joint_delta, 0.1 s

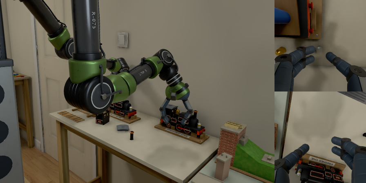R joints -1 -5 111 -36 -88 -118, 455 -277 131, 0 0 -100, -42 91 0, 46, tips 0 -32 145, 12 31 147, -12 31 147. L joints -2 32 47 -40 -80 -84, 643 270 45, 0 0 -100, 6 100 0, 22, tips 0 20 146, 12 -19 146, -12 -19 146. Torso joints 712. Base. Camera -269 -682 452, 74 62 -25, 65 -76 4

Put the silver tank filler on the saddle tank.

R500500500500500500499t500501500i500500500m500500500 L500501491499508506501t500500499i500500500m500499500 B500500500
